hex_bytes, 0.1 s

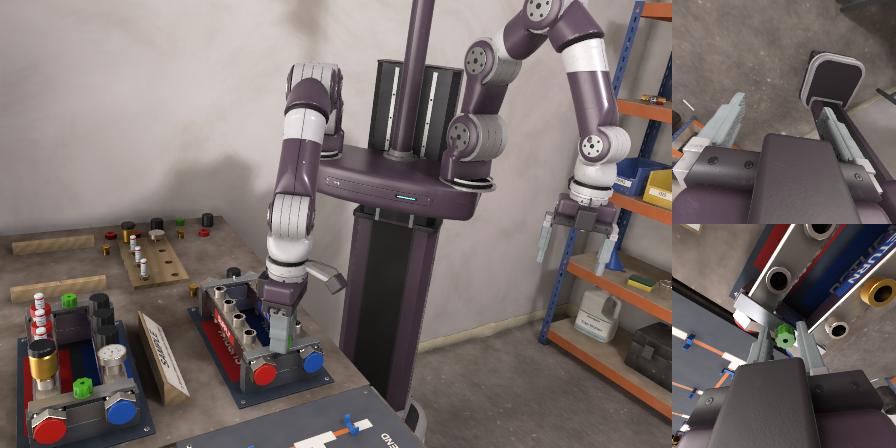R -41 507 742, 0 100 -1, 21 1 98, 32. L 483 374 879, 0 100 0, -94 0 35, 94. Base. Camera 600, 4 36 93, 100 -10 0

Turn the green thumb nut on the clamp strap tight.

8007FB7FD7FF7FE5A3A80800800800800800800000800800800
